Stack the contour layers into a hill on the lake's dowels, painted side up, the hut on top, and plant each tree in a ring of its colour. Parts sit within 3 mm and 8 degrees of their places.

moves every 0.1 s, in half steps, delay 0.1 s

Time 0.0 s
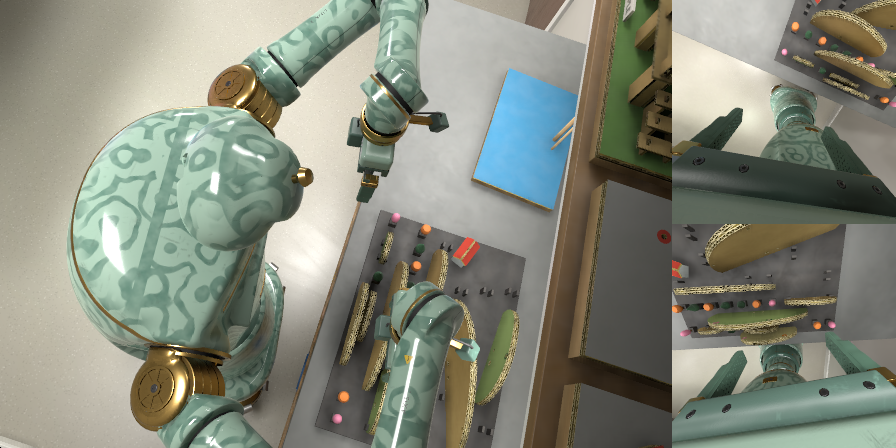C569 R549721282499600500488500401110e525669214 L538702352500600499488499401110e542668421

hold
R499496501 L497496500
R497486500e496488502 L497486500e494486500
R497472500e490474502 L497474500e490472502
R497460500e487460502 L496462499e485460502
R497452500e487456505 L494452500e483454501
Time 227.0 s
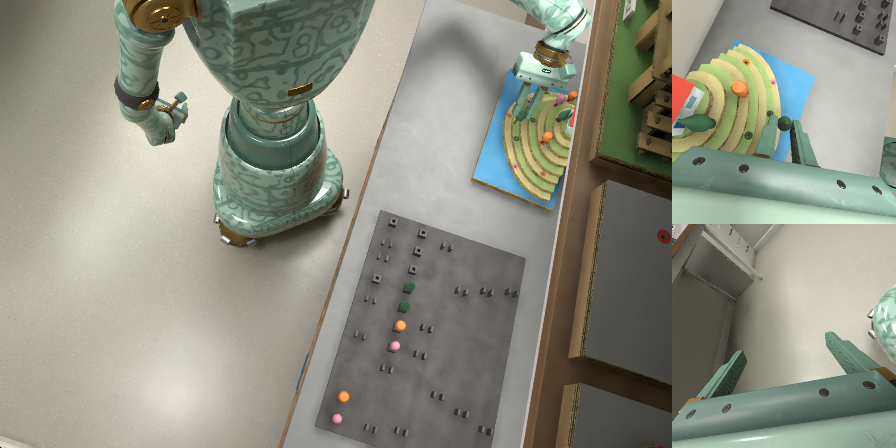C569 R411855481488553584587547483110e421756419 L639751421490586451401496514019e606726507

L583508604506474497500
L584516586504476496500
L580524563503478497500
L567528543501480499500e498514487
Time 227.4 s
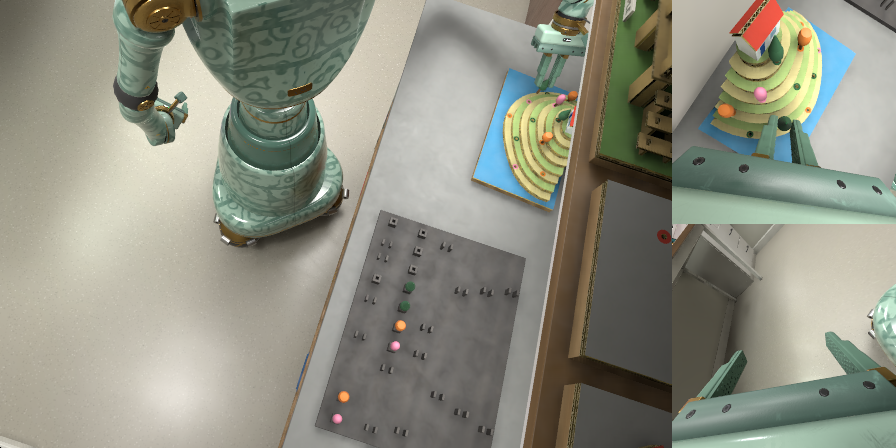C569 R411855481488553584587547483110e421756419 L658754443501588453400499495019e603726511

L548524525501484499500
L530520514501490499500
L516510506
L506504503
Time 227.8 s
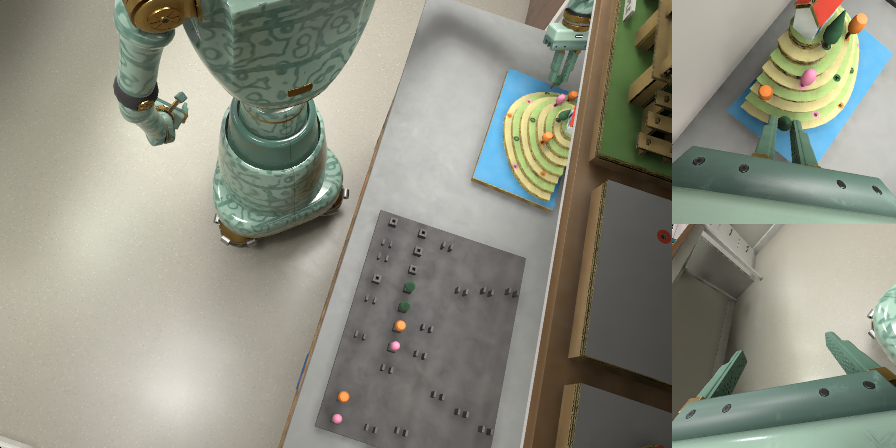C569 R411855481488553584587547483110e421756419 L664758446505588453401499488019e603728509

hold
hold
hold
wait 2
L499504499497500497500
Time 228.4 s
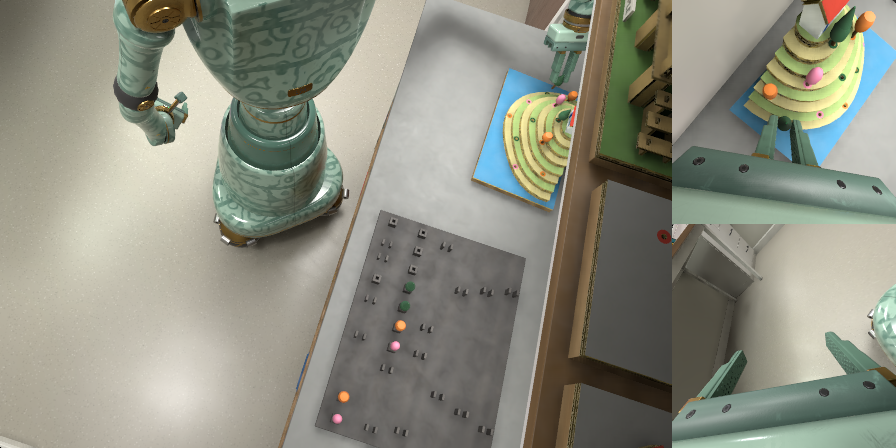C569 R411855481488553584587547483110e421756419 L665758446505588453401499488019e603728509

L497508497496500496500
L497516497496500496500
L499520499
L499522499499500499500
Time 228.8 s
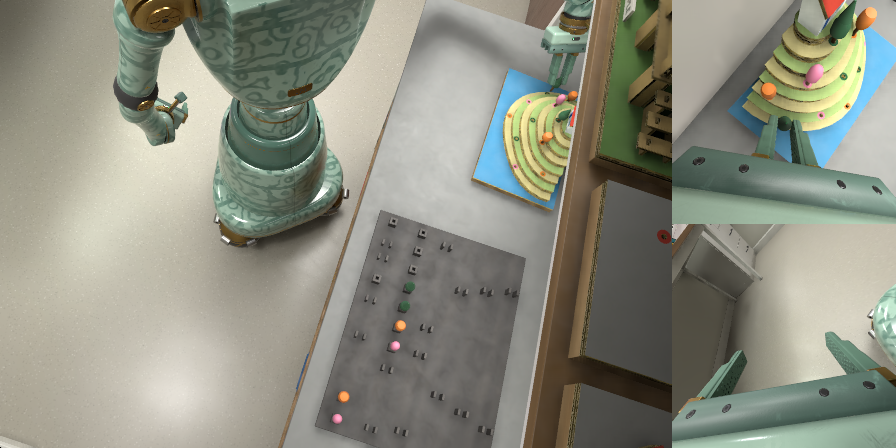C569 R411855481488553584587547483110e421756419 L664761446507587451401501488019e600731508

L500518500
L500514500
L500514500
L500514500
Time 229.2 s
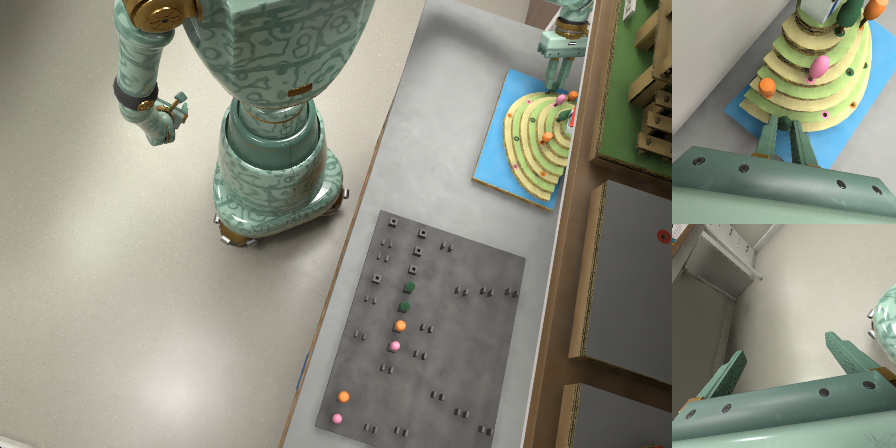C569 R411855481488553584587547483110e421756419 L664765446507587451401502488019e599733507

L500510500
L500504500
hold
L500500500
hold
L500500500500498500508
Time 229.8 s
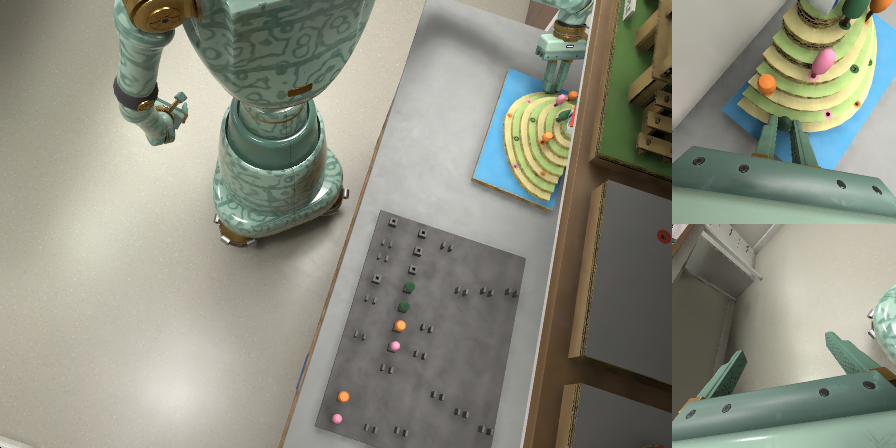C569 R411855481488553584587547483110e421756419 L664766445507587451401502488019e599733507

hold
L500500500500500500500
hold
L499498501
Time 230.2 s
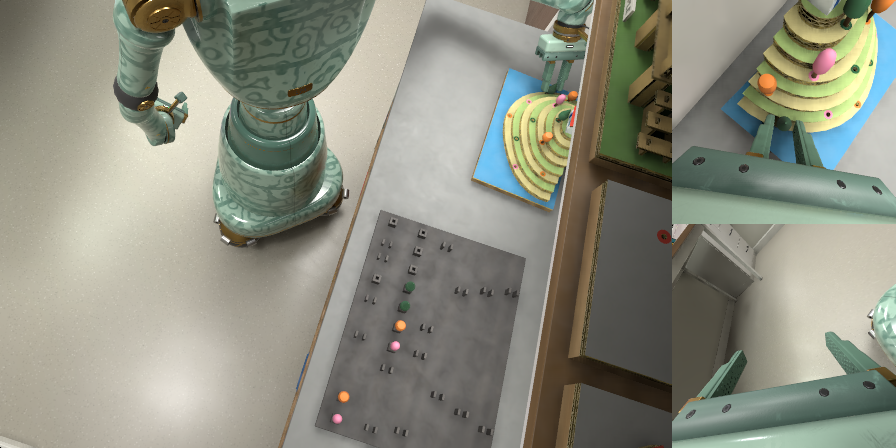C569 R411855481488553584587547483110e421756419 L664766445508587451401502488027e599734507

L499490504
L499480507
L498462511
L494452516e506480517
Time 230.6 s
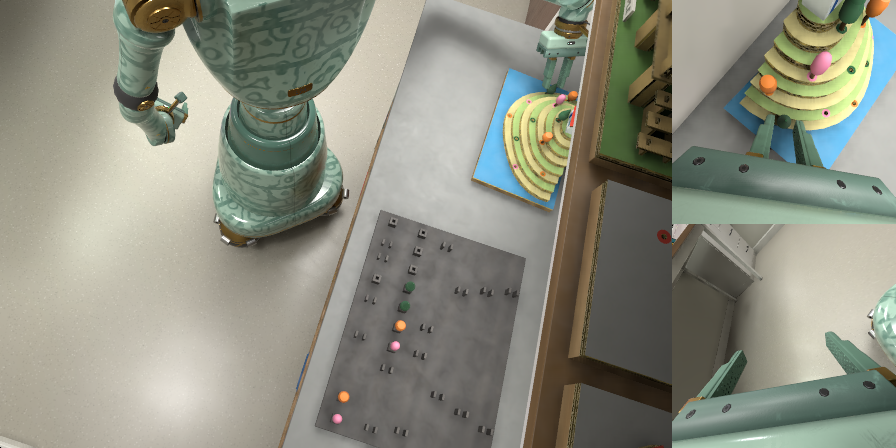C569 R411855481488553584587547483110e421756419 L664762447508587451401502487027e599732509

L488450513501504499500e504480517
L482458505501508499500
L468468487501512499500
L452480472503518500503
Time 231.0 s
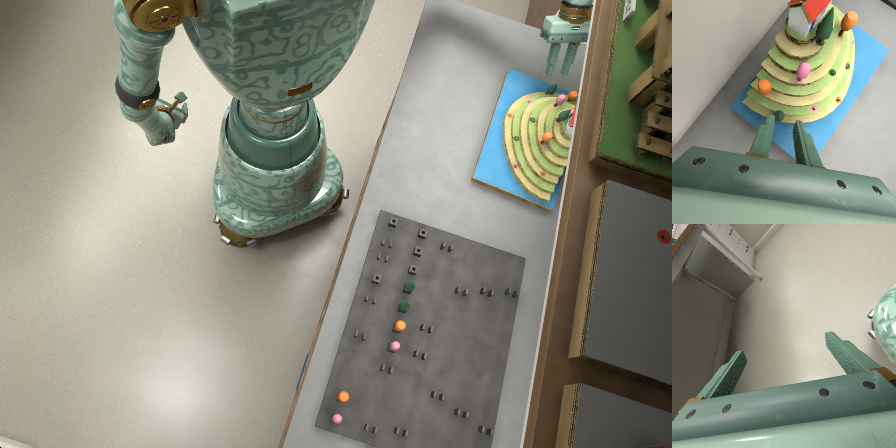C569 R411855481488553584587547483110e421756420 L659752447506587451400503494027e600728512

L433496452503524500500
L420510437503526503506e500506494
L410520420502528504500e505512483
L406524410502530504503e512512473
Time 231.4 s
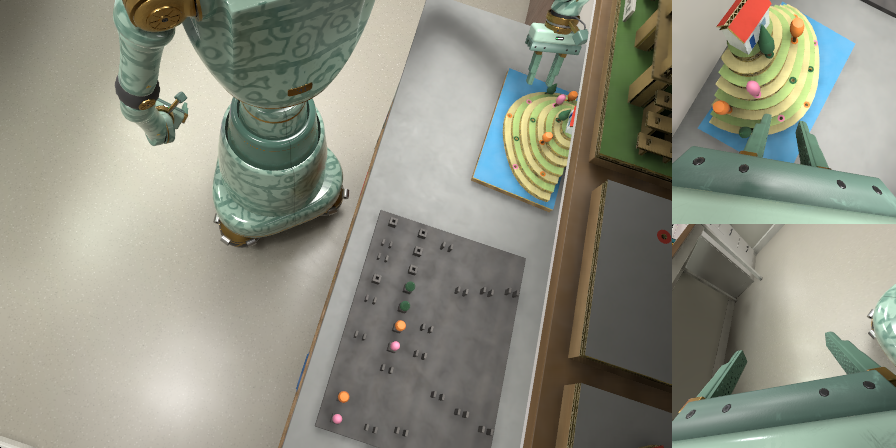C569 R411856481488553584587547483110e421756419 L645754435497588453401502510036e600728511

L404524403500532503500e518512465
L404522403500532503500e524512457
L404520406500530503500e525514449
L401518406497530503500e522516441
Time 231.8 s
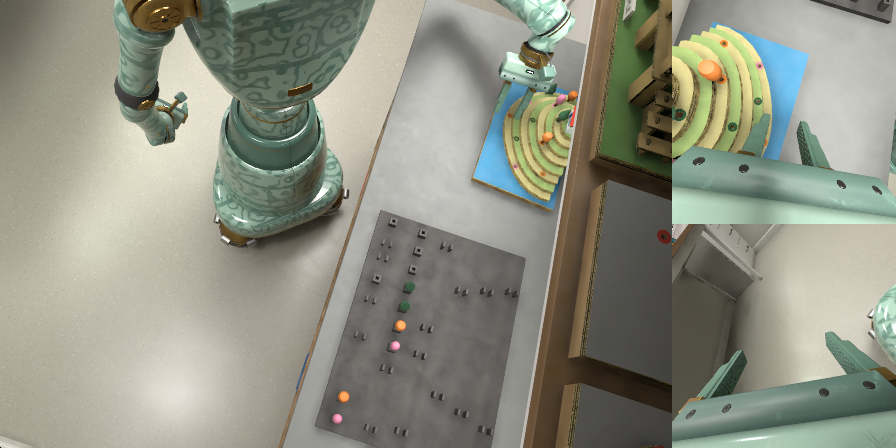C569 R411855481488553584587547483110e421756419 L625759415485588456405500532039e605731503

L400518408497532503500e519520433
L397518411497530503500e513526424
L396516412497530500500e505532415
L395514414497530500500e496534407
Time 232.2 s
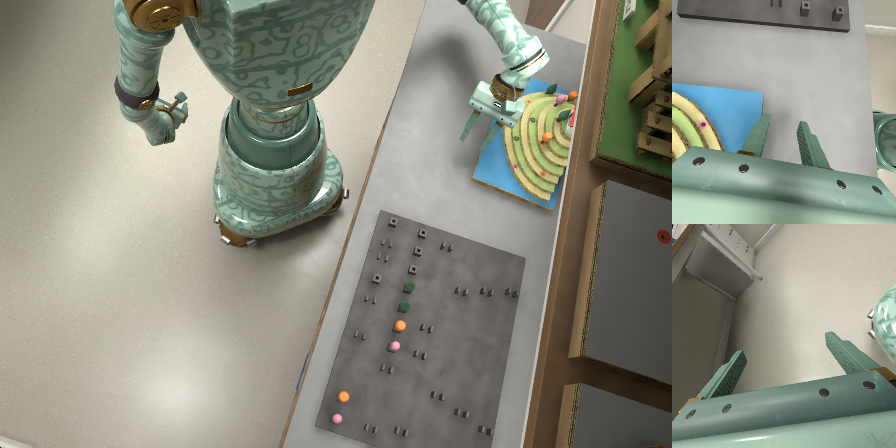C569 R411855481488553584587547483110e421756419 L603763397475588459415499552039e607736487

L402510420499528499500e489532406
L409508427501524499500e482528407
L423506439501520499500
L440506453500516500500
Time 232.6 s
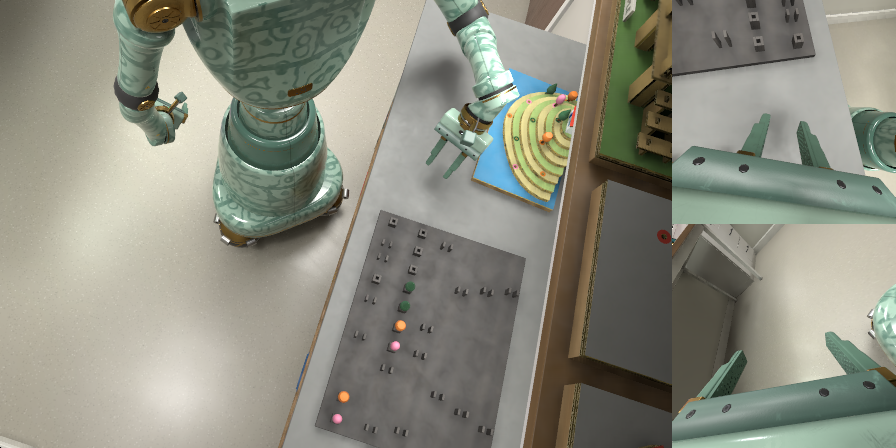C569 R411855481488553584587547483110e421756419 L583765381468588465426500567039e605741469

L459504468500512500500
L477500481
L488498492499502499500
hold
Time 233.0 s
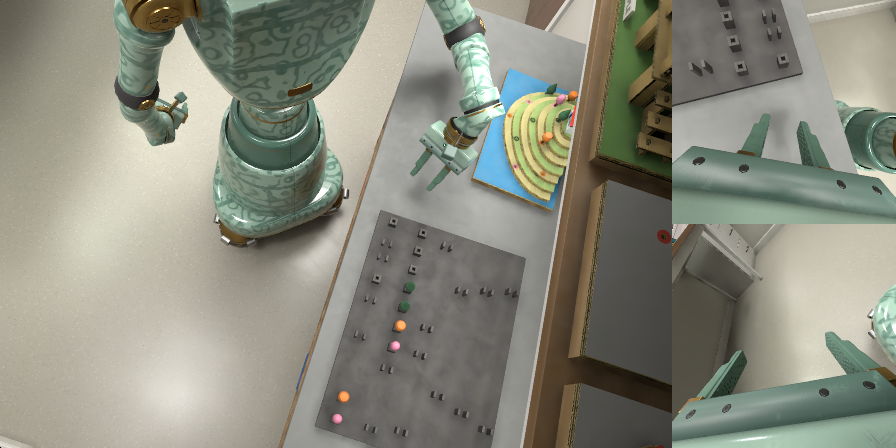C569 R411855481488553584587547483110e421756419 L578766377467588467429500571039e603742463

L500500500
hold
hold
B503496502
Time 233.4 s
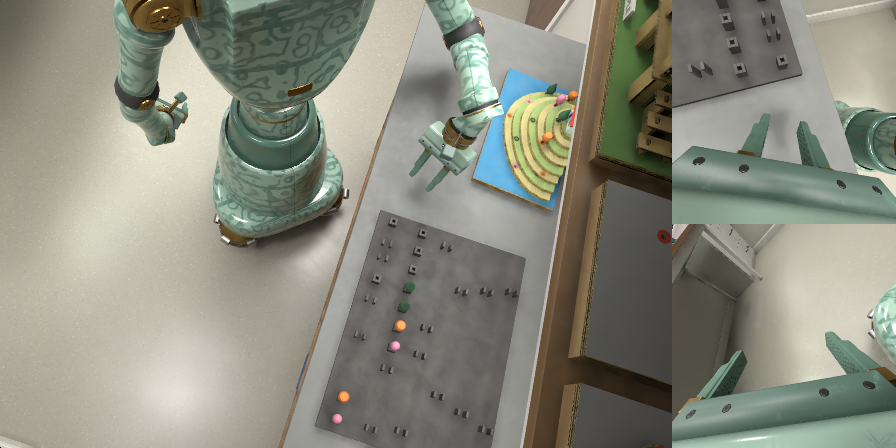C569 R411855481488553584587547483110e421756419 L578766377467588467429500571039e603742463

B507490507
B512483512
B517476517
B522470521
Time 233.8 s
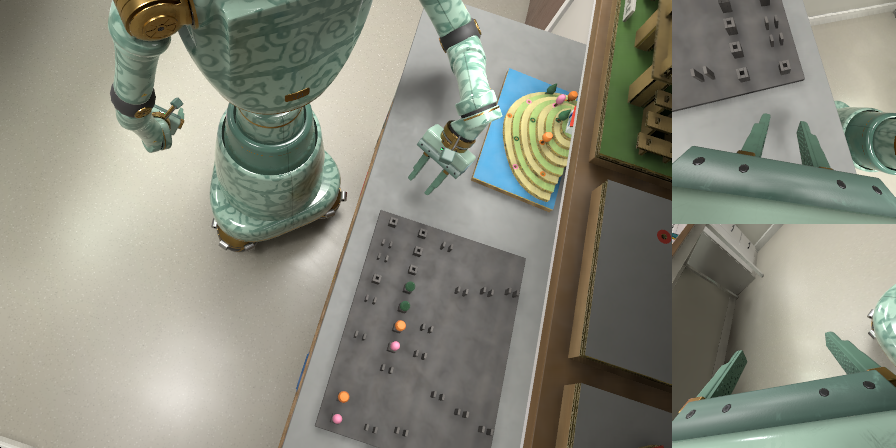C569 R407855471486553584587547485110e418756410 L577766373468588465427500568039e599742459

B527464525
B531459529
B534455532
B536452534
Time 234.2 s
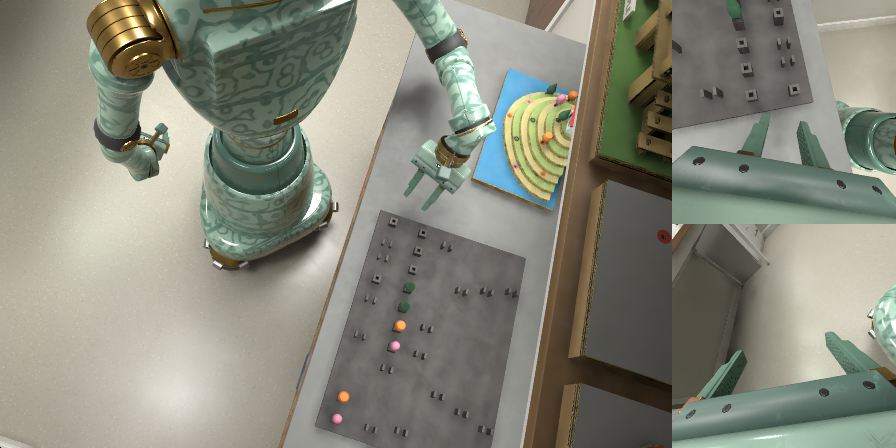C569 R395856442478553582588547493110e413756386 L574766360471588463421500561039e589742449

B538449535
B539447536
B539448537
B539449536
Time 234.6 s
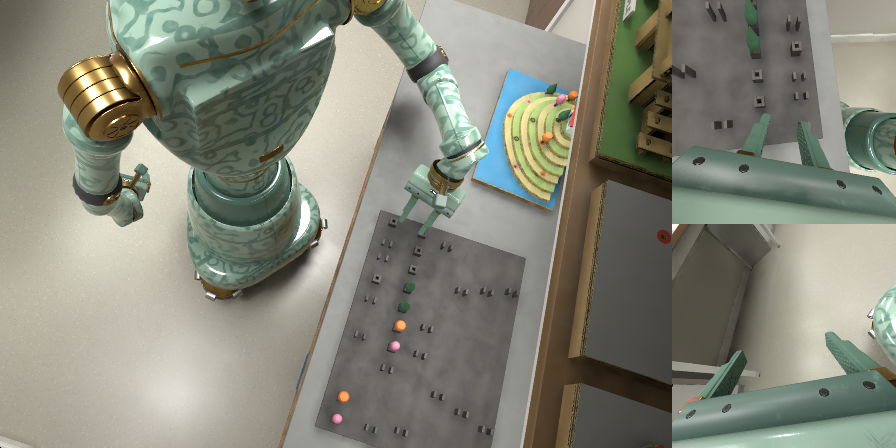C569 R386856412471553580588547502110e409756354 L571766346475588460416500554039e577742435

B538450535
B535453533
B532457531
B529461528
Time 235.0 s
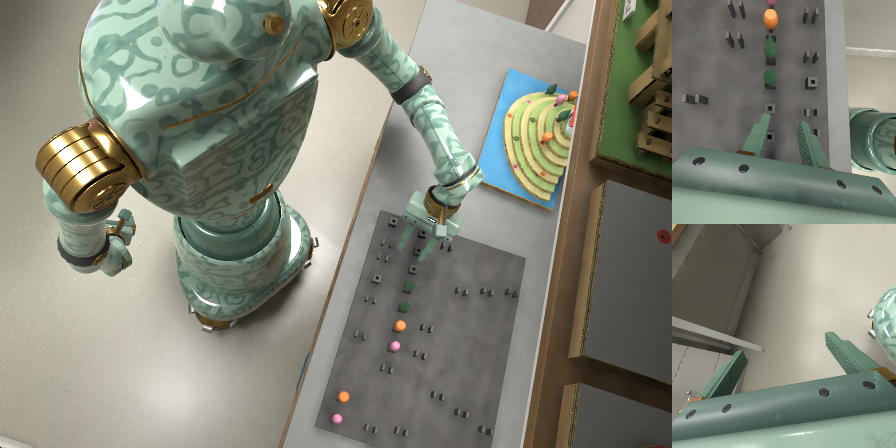C569 R380856379463553576588547510110e408756324 L571766332479588458411500545039e567742422

B526466524
B521471519
B516478515
B511485510
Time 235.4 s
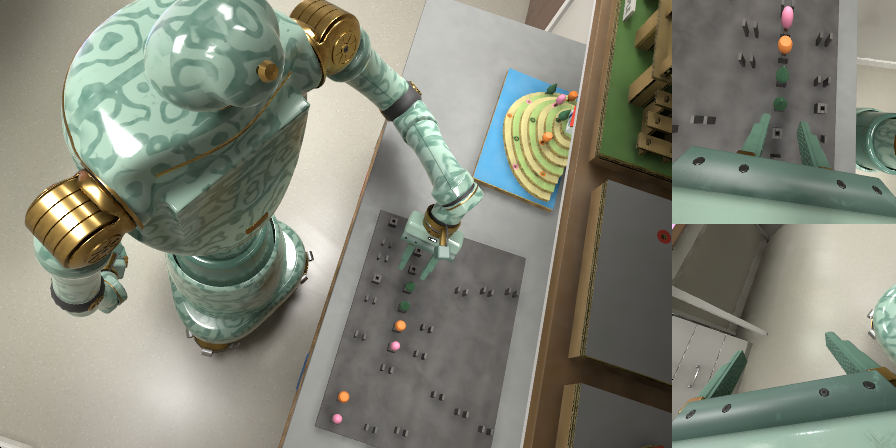C569 R377856359458553574587547516110e409756305 L571766323482588457408500540039e562742412

B505492505
hold
hold
hold
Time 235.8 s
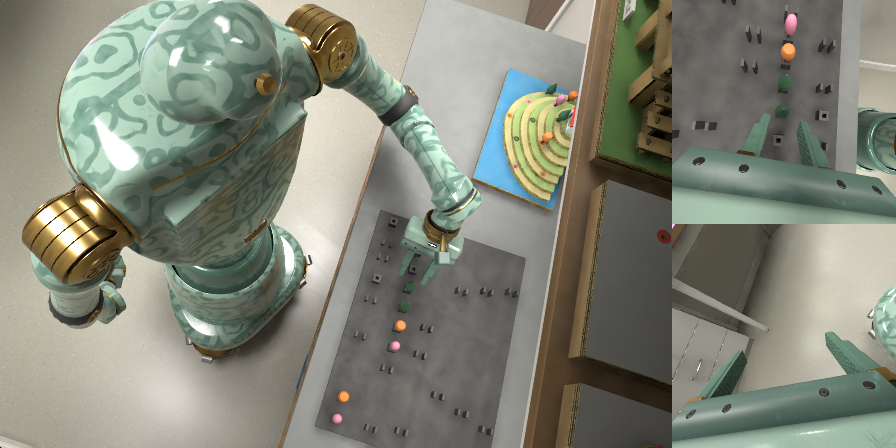C569 R377855356458553574587547516110e409756303 L571766322482588457408500539039e561742411

hold
hold
hold
hold
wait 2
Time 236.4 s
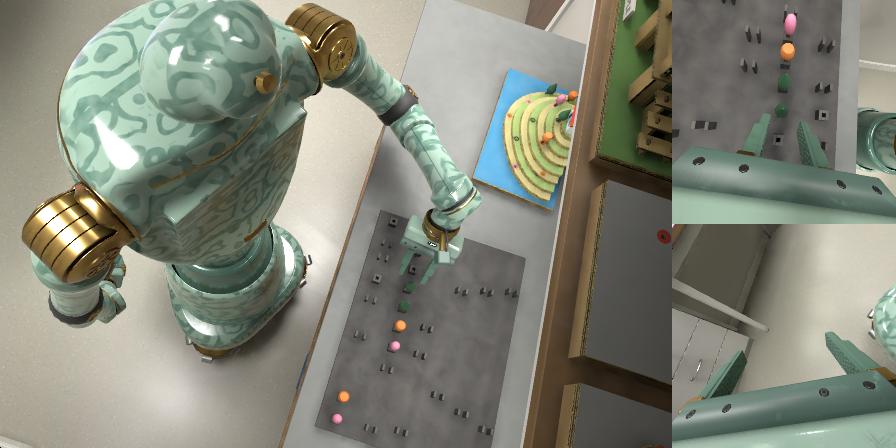C569 R377855356458553574587547516110e409756303 L571766322482588457408500539039e561742411

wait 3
L501492496
L501488490500500500496
L499498483
L498512479500500500493
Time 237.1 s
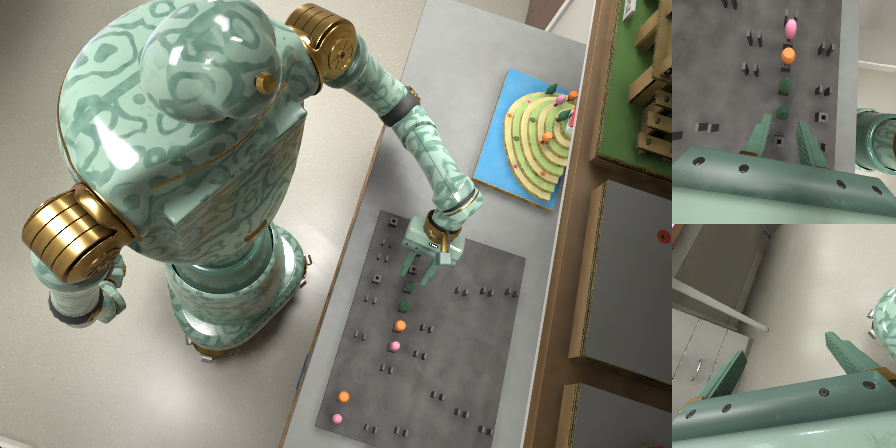C569 R377855356458553574587547516110e409756303 L571765320482588457408500539035e562742409

L495520482
L495518487
L498512496
hold
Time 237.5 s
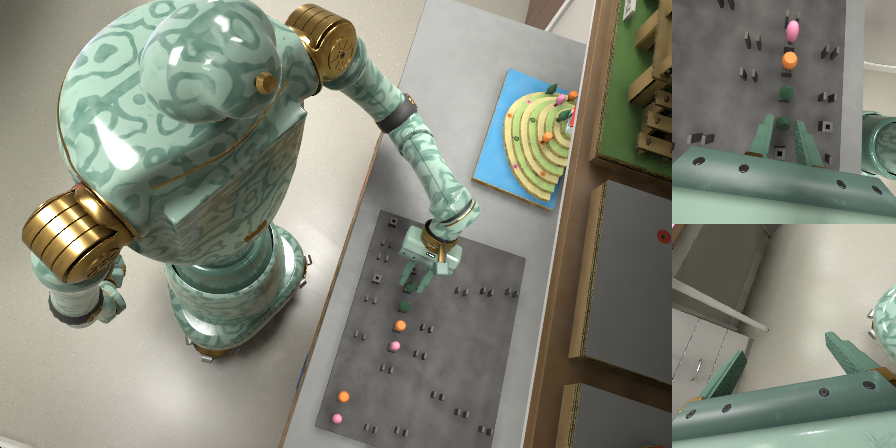C569 R377855356458553574587547516110e409756303 L570769318482588457408500539028e561744406

hold
L500498500500500500488
hold
hold
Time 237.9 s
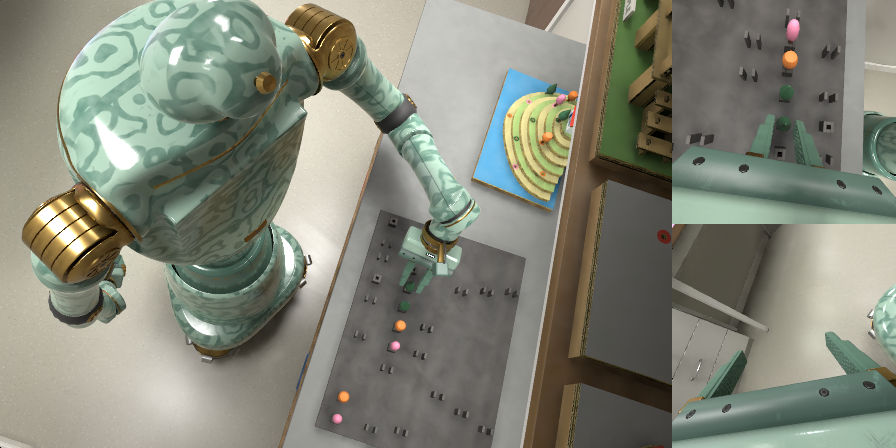C569 R377855356458553574587547516110e409756303 L570769318482588457408500539019e561744406

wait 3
L500490500
L499478501
L499464501
L500454503497498500500e517486499
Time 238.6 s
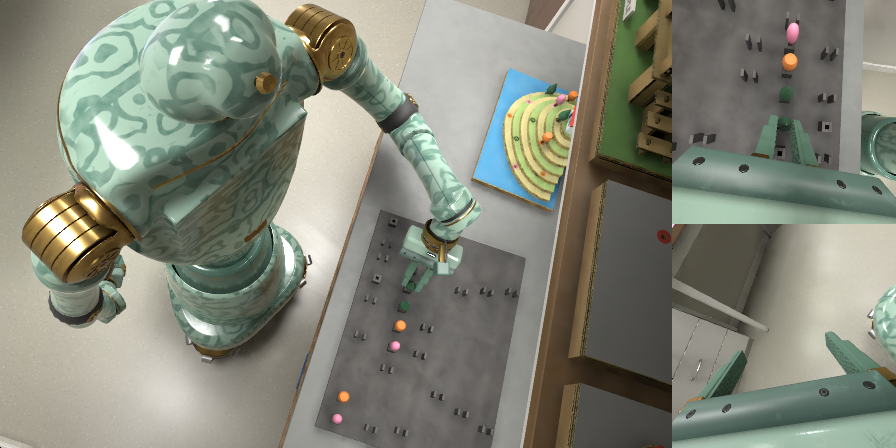C569 R377855356458553574587547516110e409756303 L570766318482588457408500539019e563742406

L512456511493494502500
L526464524492488503500
L544472544492480503500
L560478561493472502500e495486564
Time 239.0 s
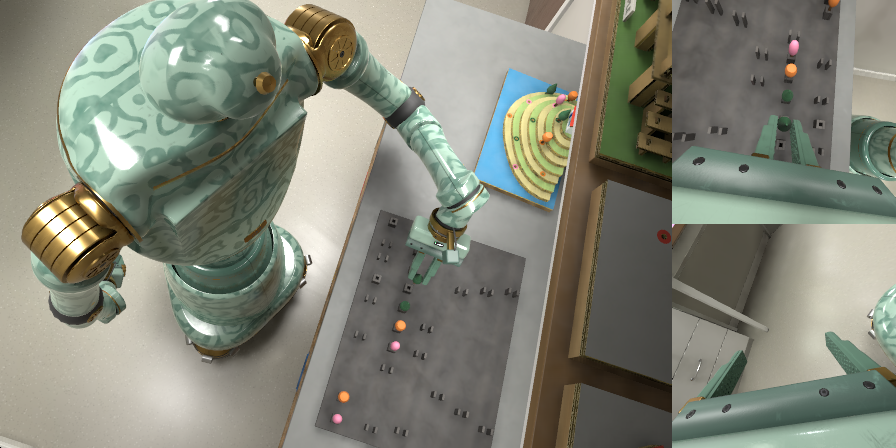C569 R377855356458553574587547516110e409756303 L576757322485586451405501531019e565739412

L577482582497466503500e492482577
L585488597500462503500e489476583
L589492604503460503500e486472580
L591494608504458501500e485470573
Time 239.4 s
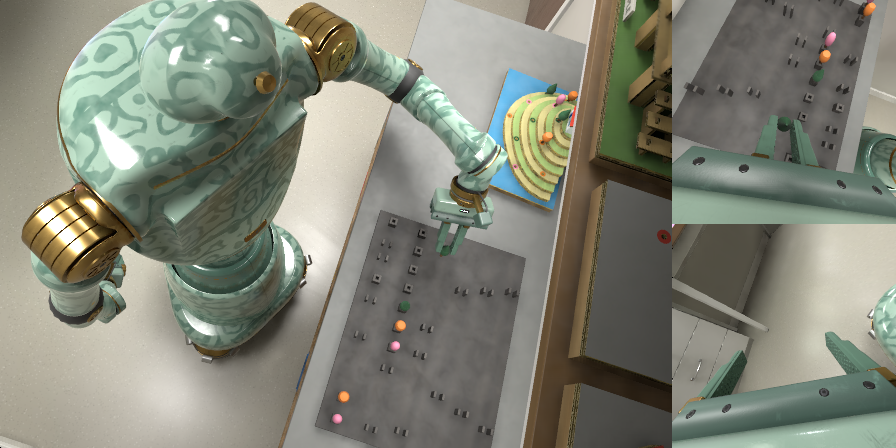C569 R377856356458553574587547516110e409756303 L593754342497585448400499504019e563734429

L591494611506458503500e483472566
L587492613506458503500e482474557
L585492614504458501500e482476549
L583492617504458501500e482480540
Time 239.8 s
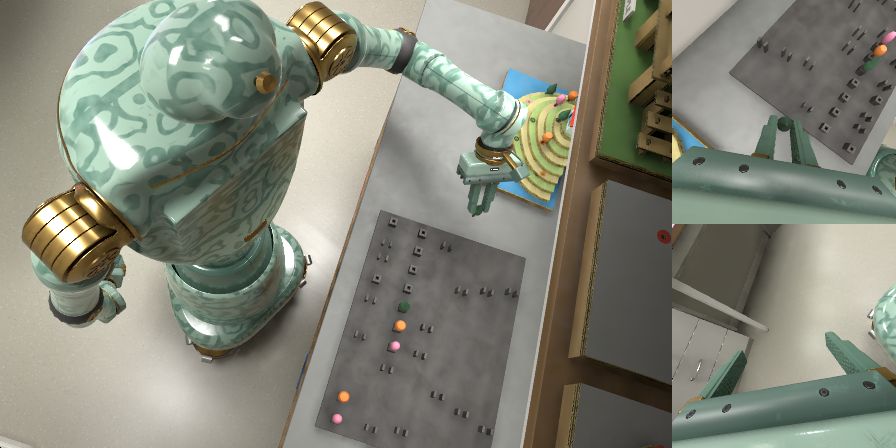C569 R377855356458553574587547516110e409756303 L609752362509587451402498478019e559729441

L580490620504458501500e483484533
L576490622504458501500e486484527
L573492622504458501500e488486522
L573492624504458501500e494488516
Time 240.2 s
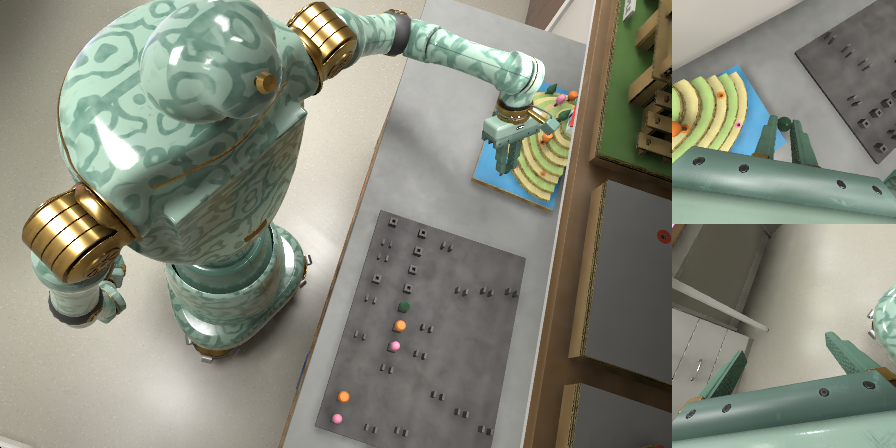C569 R377856356458553574587547516110e409756303 L625750387522588458413498450019e556725447

L571492620503460500500e499490510
L565494609503462500500e503490506
L555498591501468499500
L545500572501474499500
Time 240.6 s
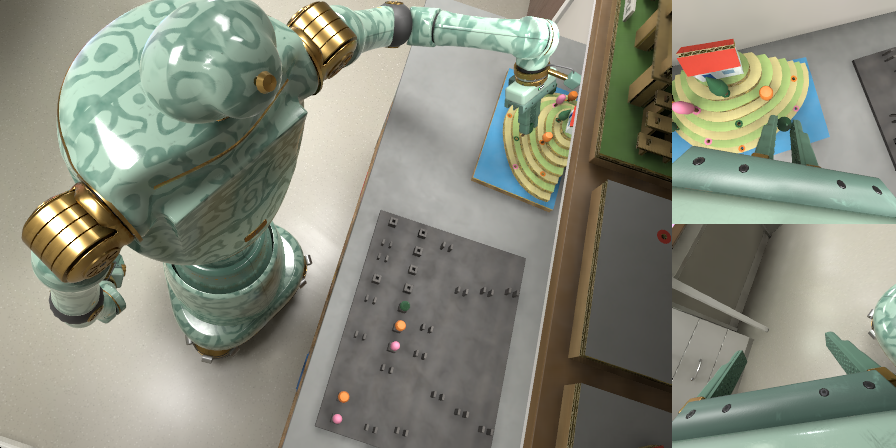C569 R377855356458553574587547516110e409756303 L639748411532588466430498428019e557723449

L530502547501482499500
L520502529503488500500
L509502514
L503500506501498499500
